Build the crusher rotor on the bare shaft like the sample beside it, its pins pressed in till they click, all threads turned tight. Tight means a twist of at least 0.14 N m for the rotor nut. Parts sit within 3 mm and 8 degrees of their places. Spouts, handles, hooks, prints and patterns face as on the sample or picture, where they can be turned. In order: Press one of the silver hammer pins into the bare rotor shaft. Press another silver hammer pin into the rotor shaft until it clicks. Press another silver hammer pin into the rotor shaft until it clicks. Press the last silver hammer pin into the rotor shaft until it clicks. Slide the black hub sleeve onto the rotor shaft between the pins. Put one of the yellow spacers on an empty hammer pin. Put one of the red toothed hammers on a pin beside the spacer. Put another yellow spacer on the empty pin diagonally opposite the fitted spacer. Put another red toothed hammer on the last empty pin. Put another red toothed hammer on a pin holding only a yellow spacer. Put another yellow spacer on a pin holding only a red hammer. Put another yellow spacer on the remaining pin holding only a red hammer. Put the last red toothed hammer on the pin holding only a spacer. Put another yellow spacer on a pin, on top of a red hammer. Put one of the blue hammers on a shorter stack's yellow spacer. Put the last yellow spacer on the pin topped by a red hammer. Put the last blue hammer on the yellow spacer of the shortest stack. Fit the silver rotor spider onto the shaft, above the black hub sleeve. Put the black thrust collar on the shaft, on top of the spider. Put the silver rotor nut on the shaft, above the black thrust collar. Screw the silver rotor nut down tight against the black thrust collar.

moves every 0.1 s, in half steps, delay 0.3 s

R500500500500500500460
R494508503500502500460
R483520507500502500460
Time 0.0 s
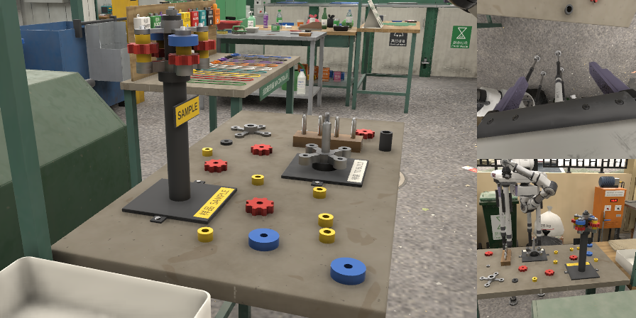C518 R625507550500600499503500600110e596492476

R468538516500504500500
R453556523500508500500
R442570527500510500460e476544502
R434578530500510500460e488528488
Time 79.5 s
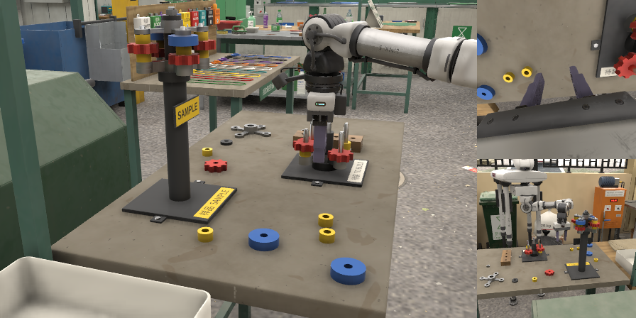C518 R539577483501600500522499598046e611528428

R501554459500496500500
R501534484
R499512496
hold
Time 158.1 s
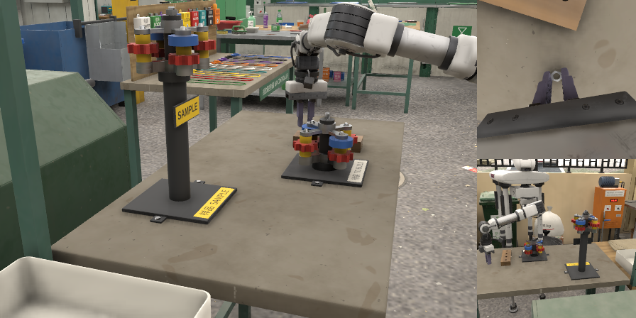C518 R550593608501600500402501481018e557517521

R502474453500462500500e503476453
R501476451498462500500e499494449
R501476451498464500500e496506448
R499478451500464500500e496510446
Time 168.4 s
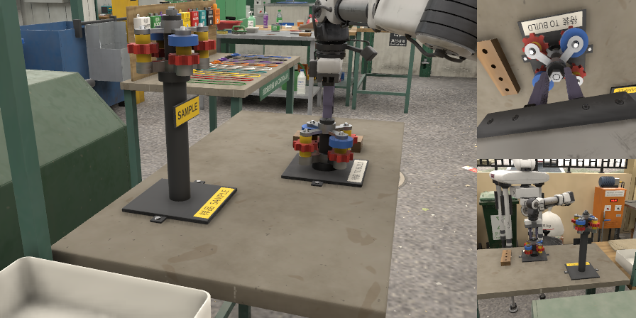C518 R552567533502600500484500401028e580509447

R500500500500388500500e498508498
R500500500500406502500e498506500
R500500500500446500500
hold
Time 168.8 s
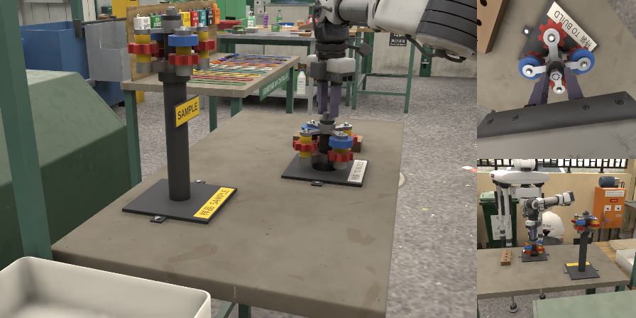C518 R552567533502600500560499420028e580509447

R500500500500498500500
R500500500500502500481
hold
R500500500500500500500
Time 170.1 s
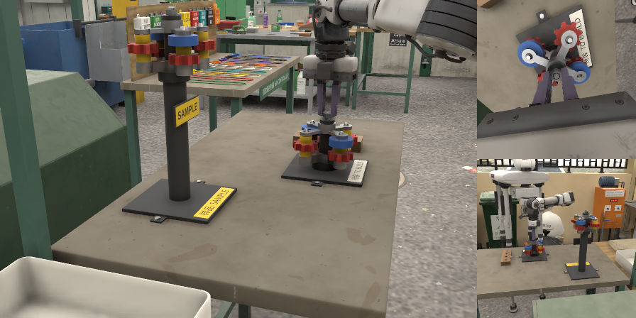C518 R552567533501600500589499454018e580509446

R502500500500616500500
R502500498500616500500
R502500498500614500500
R502500498500614498500e498508498
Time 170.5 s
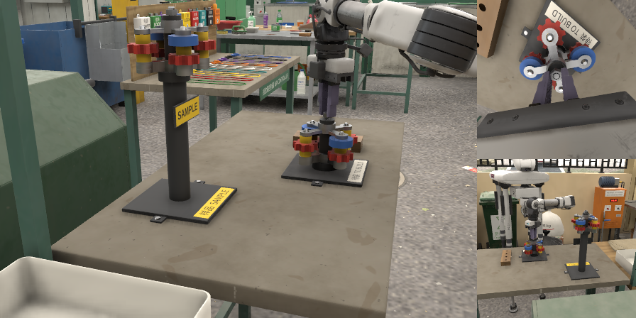C518 R551567533501600500537500407018e577517446

R502500498500616498500
R502500498500616500500e502500498
R502500498502614500500e504494499
R502500498500614498500e502498498
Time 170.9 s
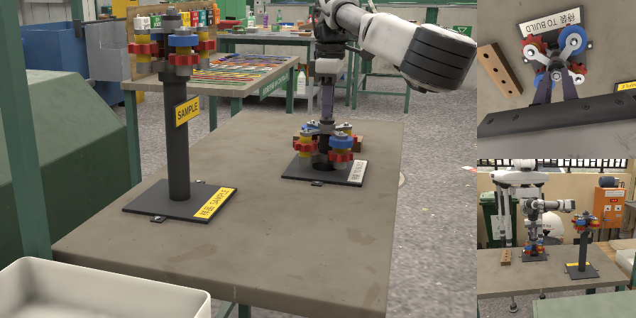C518 R551567533501600500457500409018e575522447

R502500498500614498500e502492500
R502500498500616498500
R502500498500614500500e502496500
R501500496500614500500e504496497
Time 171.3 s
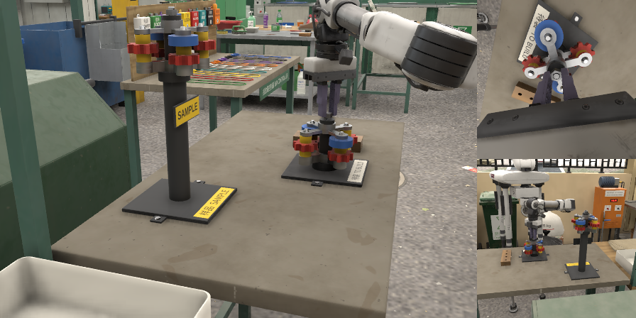C518 R552567533501600500405501469018e575522446

R501500496500614500500
R500500498500614500500e500500500
R500500498500614500500e500496502
R500500498500614500500e500500500
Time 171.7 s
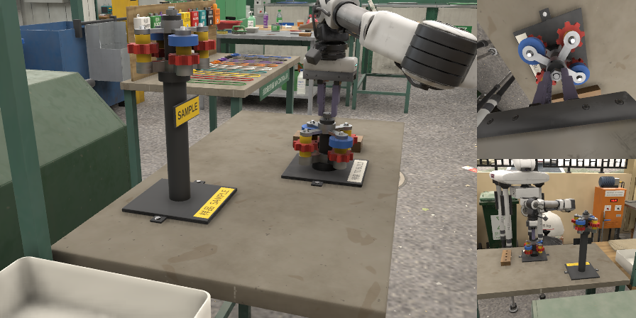C518 R552567533501600500413501548018e576521446

R500500498500614500500e502496500
R500500498500614500500
R500500498500614500500e500500500
R500500498500614500500e502496498
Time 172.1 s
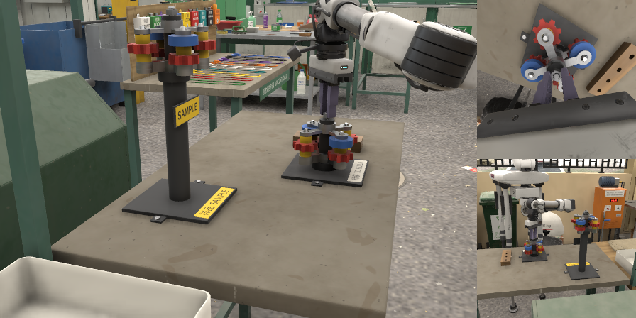C518 R552567533501600500476500597018e575522446

R500500498500612500500
R500500498500606500500
R500500498500568500500
R500500498500526500500
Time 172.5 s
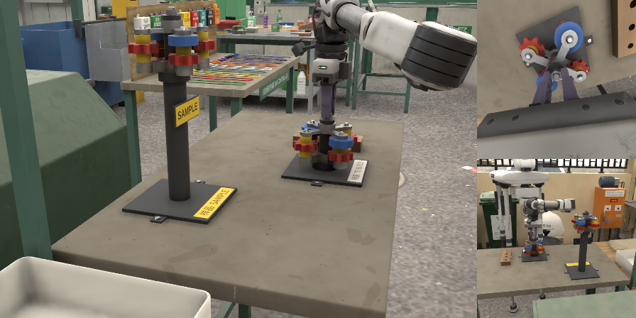C518 R552567533501600500554500584018e576522446

hold
hold
R500500498500500500510
hold
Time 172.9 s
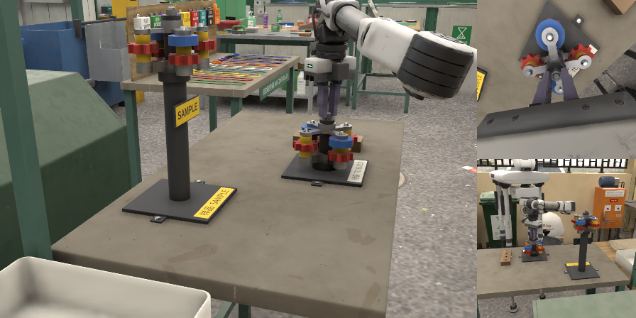C518 R552567533501600500588499547018e574525447

hold
hold
R500500500
hold
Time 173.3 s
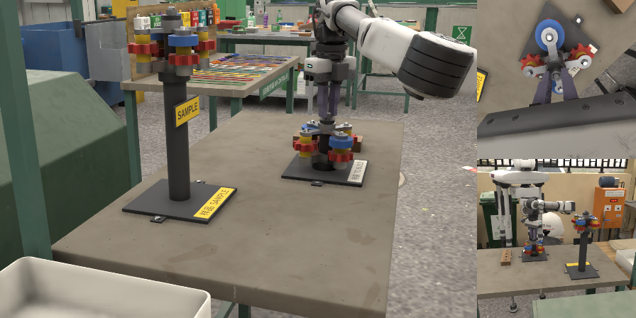C518 R552567533501600500589499546018e574525447

R500500502500492500500
R500500500500454500500
R500500500500414500500
R500500500500394500500e512462498
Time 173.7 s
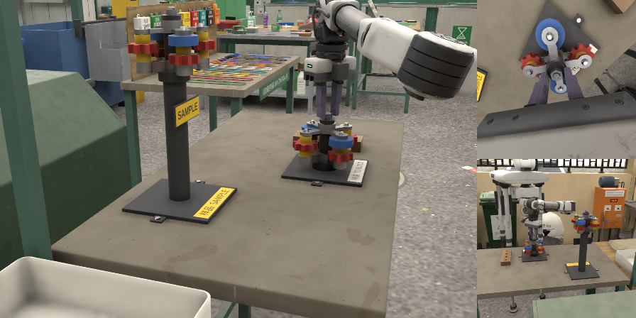C518 R552567533501600500588499547028e574525447

R500500500500390500500
R500500500500388500500
R500500500500388500500
R500500500500388500500
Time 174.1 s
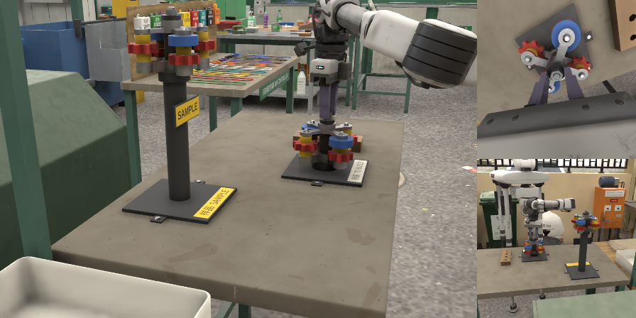C518 R552567533501600500546500589028e576521446

R500500500500388500500e517454503
R500500500500388500500e511472502
R500498500500388500500e504492499
R500500500500388500500e502496500
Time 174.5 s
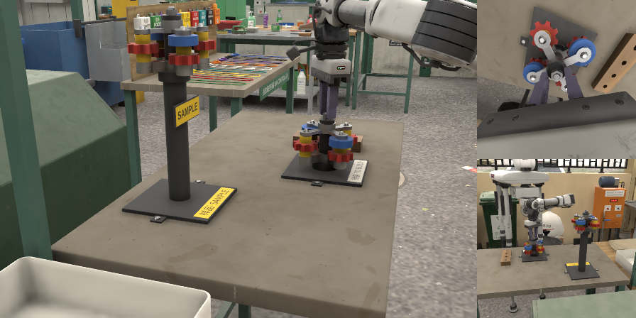C518 R552568533501600500468501595028e578513446

R500500500500388500500e500502500
R500500500500388500500e500500500
R500500500500388500500e498508498
R500500500500388500500
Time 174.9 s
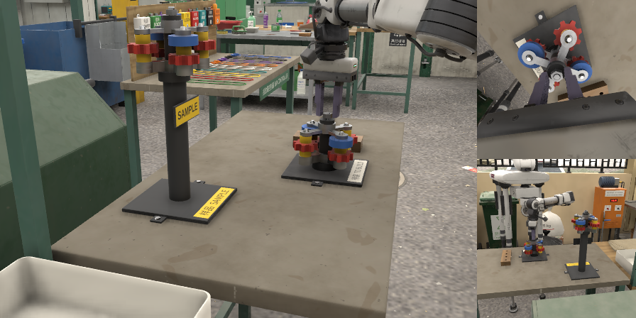C518 R552567533501600500409501542028e580509447

R500500500500388500500e498504500
R500500500498388500500e500498500
R500500500500390500500e496512499
R500500500500390500500e502498500
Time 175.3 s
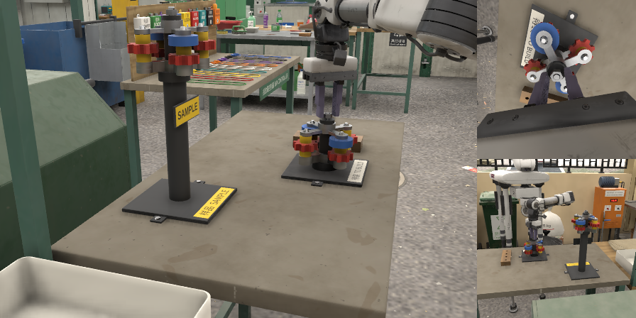C518 R552567533501600500407501463028e580509447

R500500500500388500500e500500500
R500500500498388500500e500496502
R500500500498388500500e498506498
R500500500500388500500e498504500
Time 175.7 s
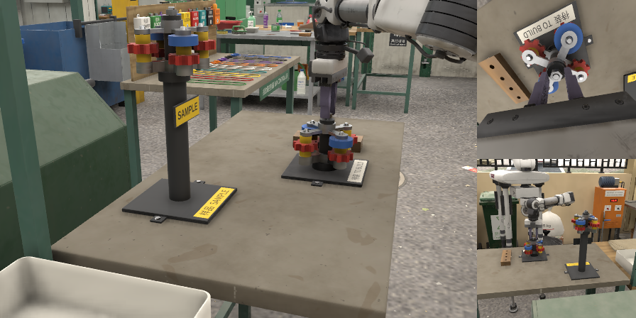C518 R552567533501600500461501408028e580509446

R500500500500388500500e502496500
R500500500500388500500e500500500
R500500500500396500500
R500500500500432500500
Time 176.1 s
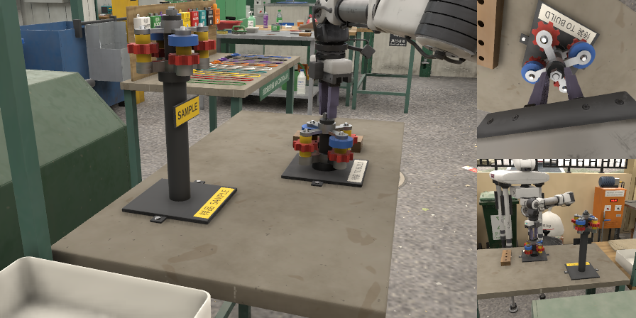C518 R552567533501600500540500408028e580510446

hold
hold
R500500500500500500481
hold
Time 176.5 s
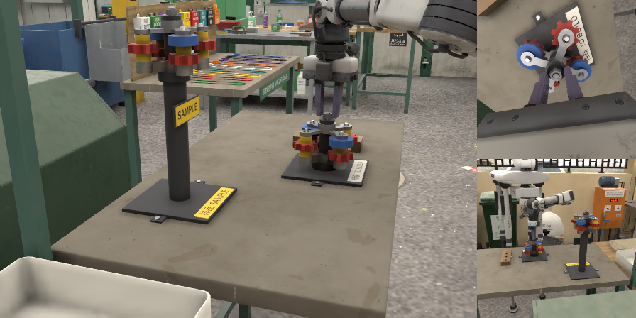C518 R552567533501600500584499446028e581507447

hold
hold
hold
hold
hold
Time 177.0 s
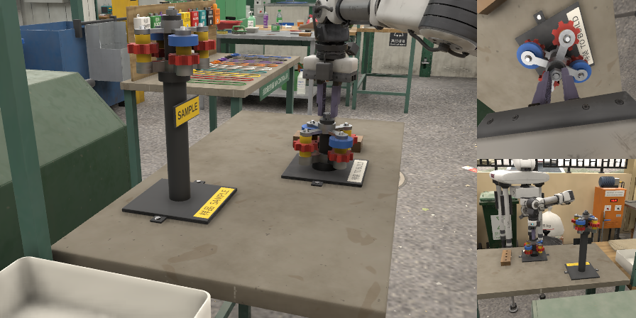C518 R551567533501600500585499447018e581507447

hold
R502500500500546500500e490526500
R502500500500590500500
R502500500500610498500
R502500500500612500500
R502500500500614500500
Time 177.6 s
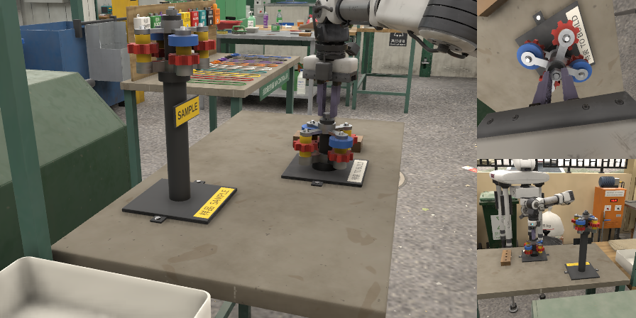C518 R551567533501600500579499438018e580509446

R502500500500614498500e484546501
R502500498500614498500
R502500498500612500500
R502502498500612500500e500502500
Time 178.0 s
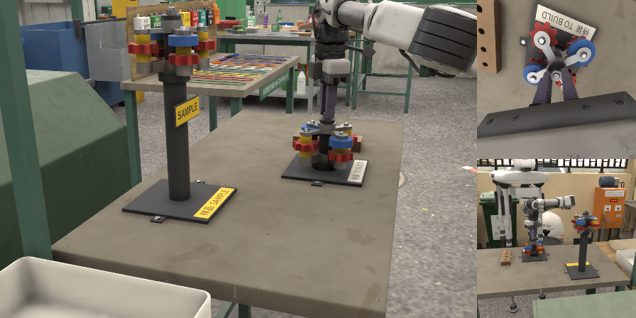C518 R551567533501600500511500401018e577517446

R502502498500612498500
R502502498500614498500e503496495
R501502496500614498500e503498495
R501502496500612500500
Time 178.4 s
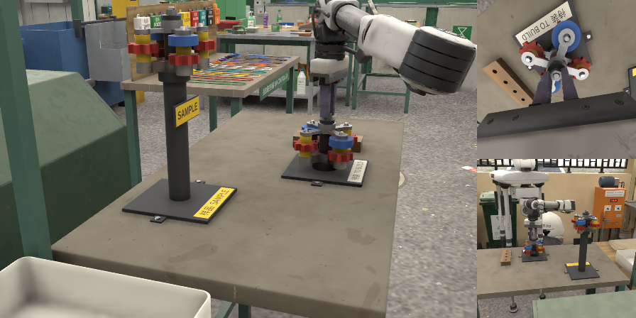C518 R551567533501600500436501423018e575523446

R501502496500612500500e504496497
R501502496500612498500
R501502496500612498500e500500500
R499502496500614500500e502492502
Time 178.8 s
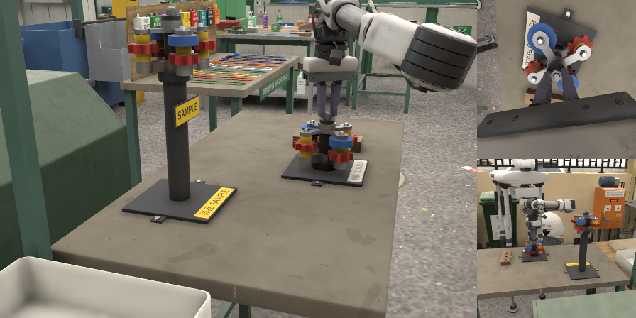C518 R552568533501600500400501493018e575523446

R499502496500614500500
R499500496500612500500e500498502
R499500496500612500500e502494500
R499502496500612500500
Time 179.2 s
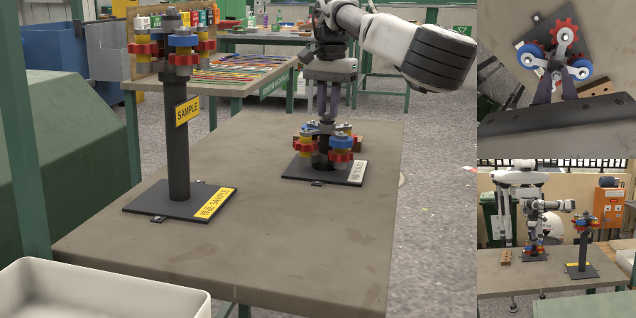C518 R552568533501600500426501567018e576522446

R499500496500612500500e500502500
R500500498500612500500e502494500
R500502498500612500500
R500502498500612500500
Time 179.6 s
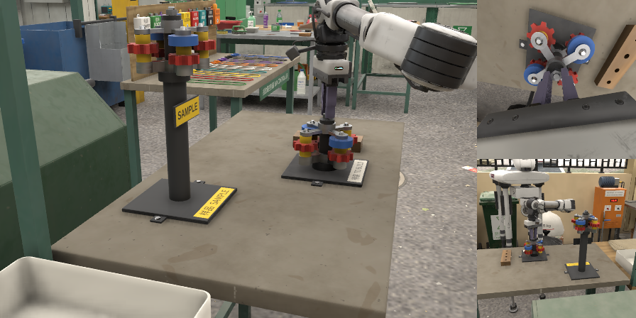C518 R552568533502600500497500600018e575523446

R500502498500604500500
R500502498500568500500
hold
hold
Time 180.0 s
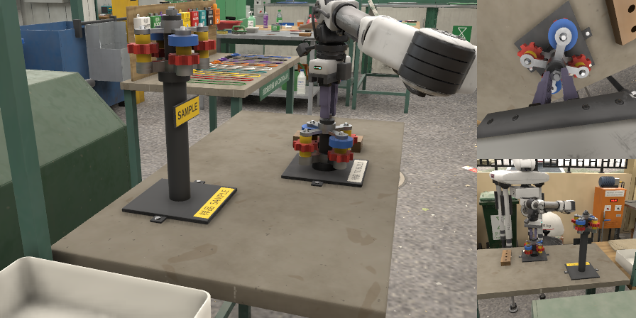C518 R552568533501600500570499572018e574525447

R500500498500500500500
hold
hold
R500500498500498500510
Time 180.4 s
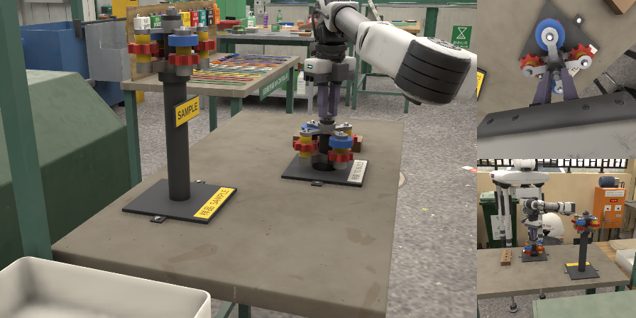C518 R552568533501600499588499548018e574528447

hold
hold
hold
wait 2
R500502502500492500500
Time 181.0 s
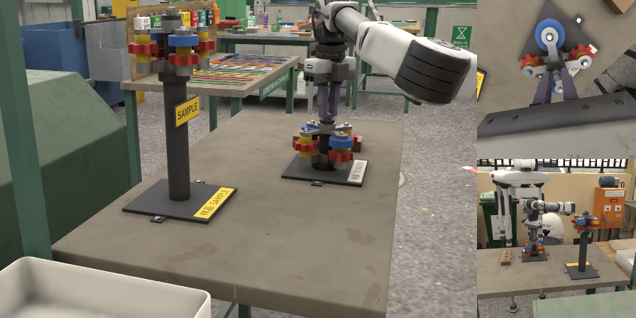C518 R552568533501600499588499547023e574528447

R500500502500456500500
R500500500500416500500
R500500498500392500500
R500500500500388500500
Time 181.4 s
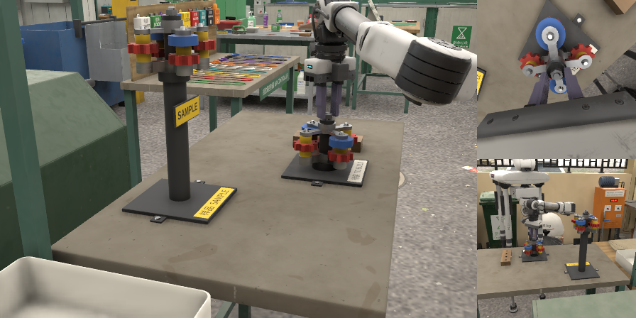C518 R552568533501600499587499549028e574528447

R500500500500388500500e512458500
R500500500500388500500
R500500500500388500500
R500500500500388500500
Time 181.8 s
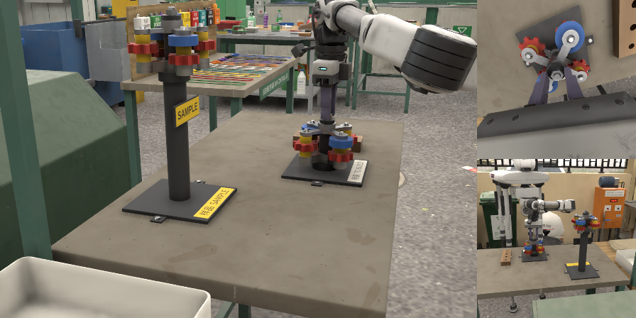C518 R552568533501600500536500593028e576522446

R500498500498388500500
R500498500498390500500
R500500502500390500500e504490501
R500502500500388500500
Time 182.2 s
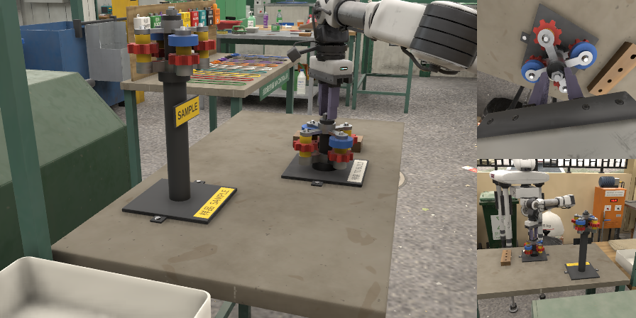C518 R552568533501600500457501590028e578513446

R500500500500388500500e500504498
R500498500500388500500e500500500
R500500500500388500500e495514497
R498500500498388500500e500498500
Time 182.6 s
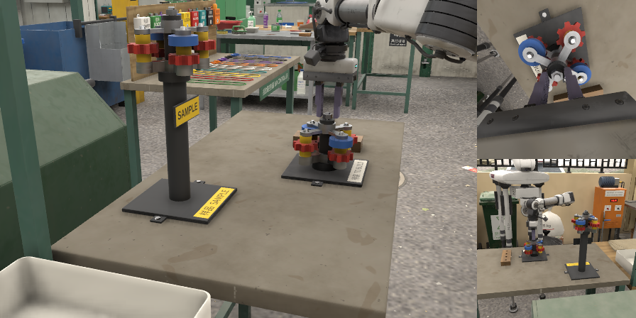C518 R552568533502600500405502532028e580509447

R500500500498388500500e500502498
R500500500500388500500e502500500
R500500500500388502500e504494499
R500500500498388500500e500498500
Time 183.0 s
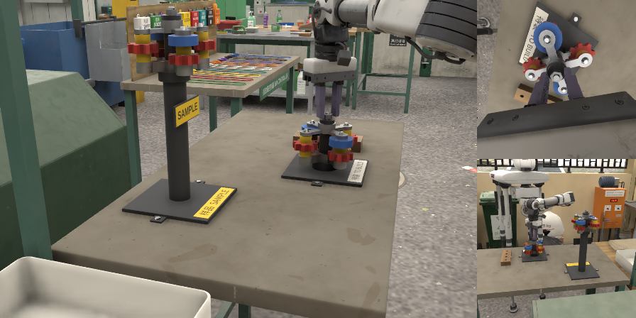C518 R552568533502600500411502454028e580509447

R500500500498388500500e498500500
R500502500500388500500e498508498
R500500500500388500500e504494499
R500500500500388500500e500502500
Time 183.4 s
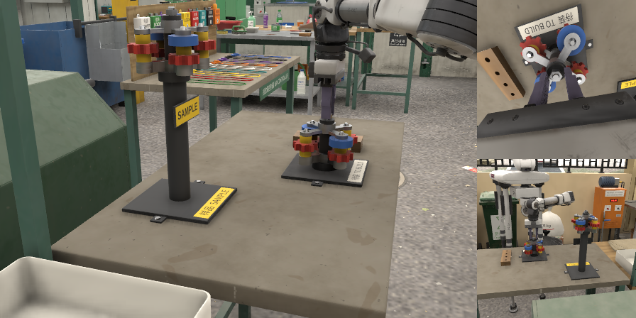C518 R552568533501600500472500404028e580509447

R500500500498388500500e500496502
R500500500498396500500e494512499
R500500500500434500500
R500500500500474500500e496512499
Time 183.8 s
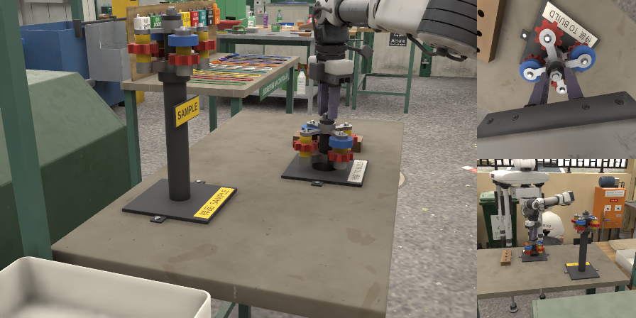C518 R552568533501600500550499413028e580509446

hold
R500500502500500500481
hold
R500500500
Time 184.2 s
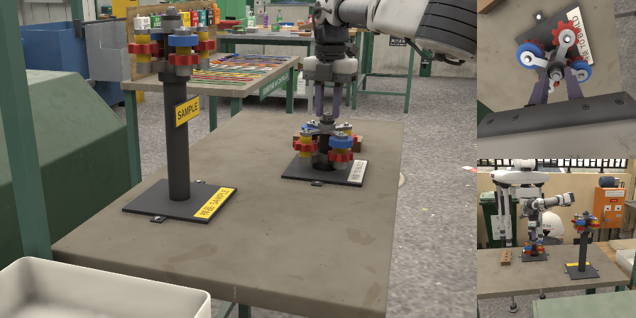C518 R552568533501600500585499448028e579511446

hold
hold
hold
hold
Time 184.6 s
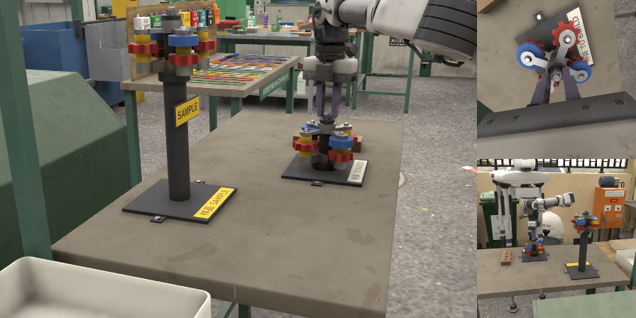C518 R552568533501600500585499448019e579511446

hold
R502500500500546500500
R502500500500590500500
R502500498500610500500
R502500498500612500500e486546499
R502500498500612500500
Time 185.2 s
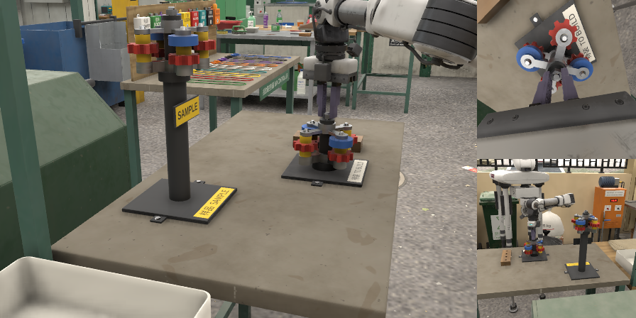C518 R552568533501600500573499431018e579512446

R502500498502612498500
R502500498502612498500e496516501
R502500498500614500500e500502500
R502500498500614500500
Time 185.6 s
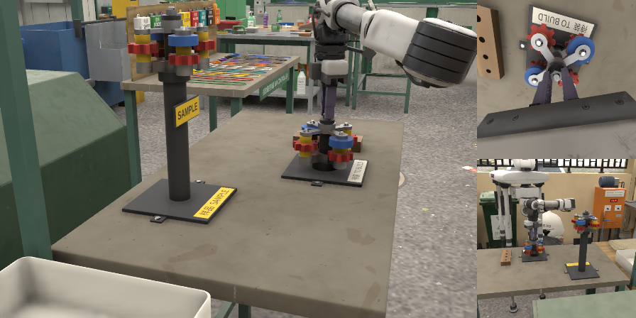C518 R551568533501600500502500400018e576520446

R502500498500612500500e502496500
R502500498500612500500e504494497
R501500496500612498500e501504496
R501500496500612498500e502498498
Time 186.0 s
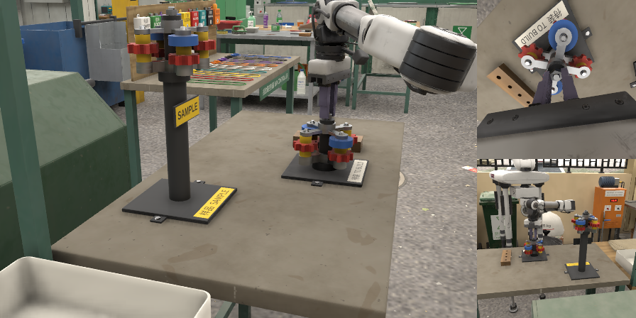C518 R552568533501600500429501430018e575523446

R501500496500612498500
R501500496500614500500e498506502
R501500496500614500500e504496497
R499500496500612500500
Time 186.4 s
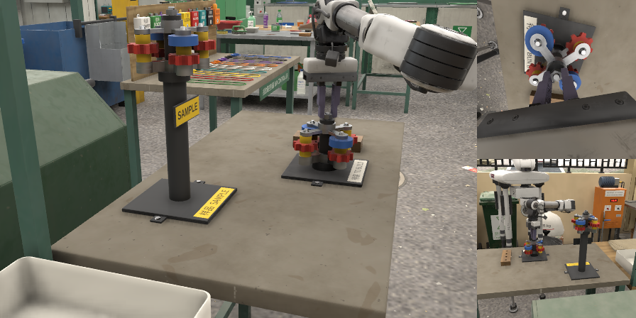C518 R552568533501600500400501502018e575523446

R499500496500612500500e502494500
R499500496500612500500e502490502
R499500496500612500500
R499500496500612500500e502496500
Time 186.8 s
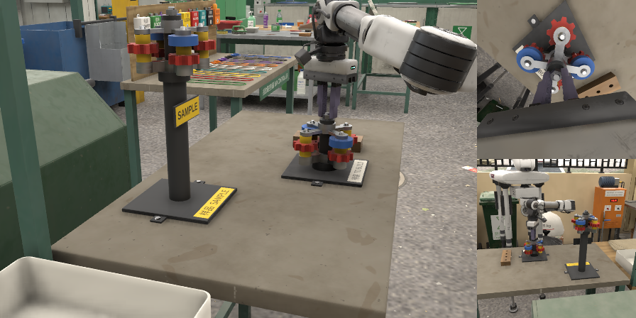C518 R552568533501600500433501574018e575523446

R500500498500612500500e502494500
R500500498500612500500
R500500498500612500500e502498498
R500500498500612500500e502492500
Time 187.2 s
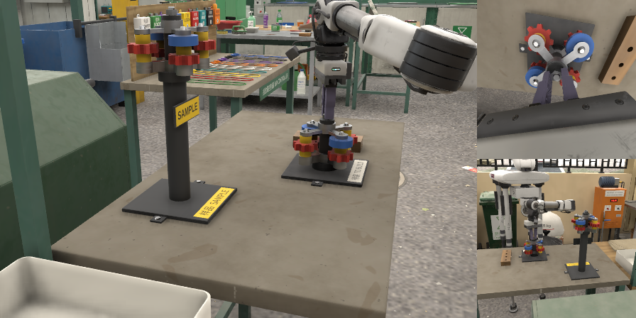C518 R552568533501600500507500600018e575523446

R500500498500604500500
R500500498500568500500
R500500498500528500500
hold
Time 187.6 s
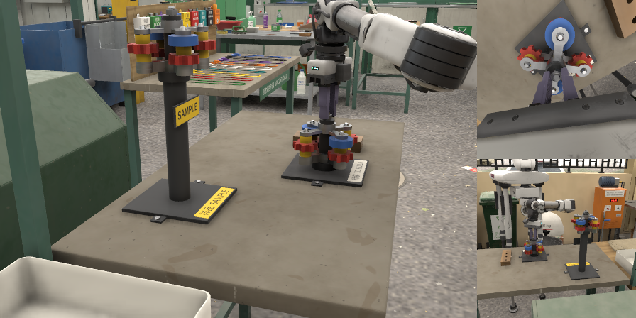C518 R552568533501600500576499565018e575522446

hold
R500500498500498500510
hold
hold
hold
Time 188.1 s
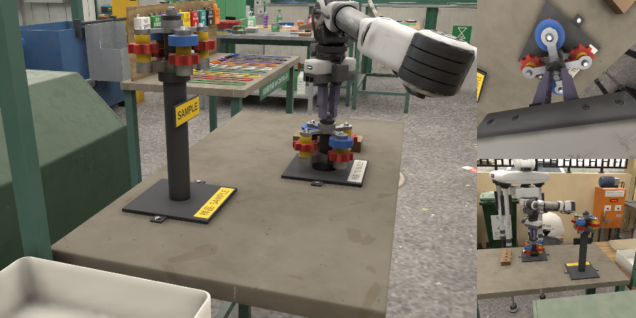C518 R552568533501600500588499547018e575525447

R500500500500492500500
R500500500500456500500
R500500500500414500500
R500500500500392500500
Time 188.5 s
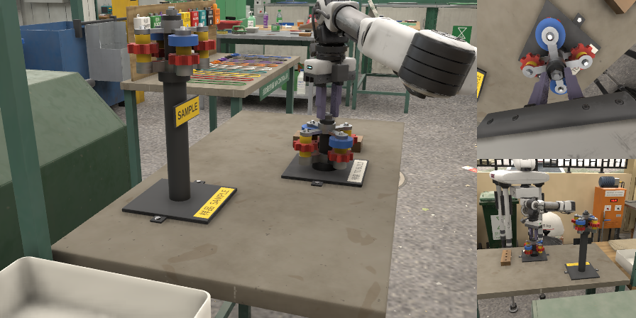C518 R552568533501600500588499548028e575525446

R500500502500388500500
R500500502500388500500
R500500500500388500500e514456501
R500500500500388500500
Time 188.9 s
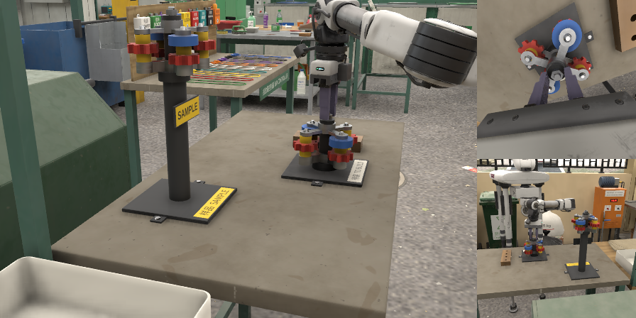C518 R552568533501600500545500589028e576520446

R500500500500388500500
R500500500500390500500e504488501
R500500500500390500500e502494502
R500500500500388500500e500502500
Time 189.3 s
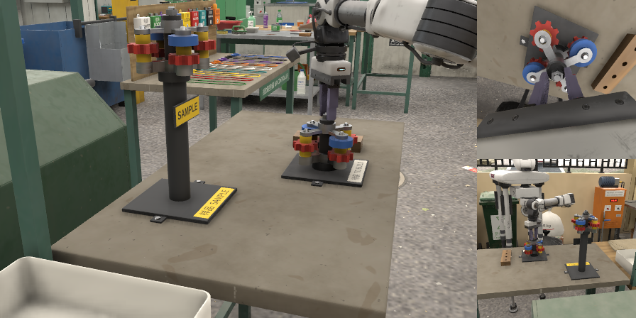C518 R552568533501600500467501594028e579512446

R500500500500388500500e500500502
R500498500500388500500e502496502
R500500500500388500500e500500500
R500500500498388500500e502490502
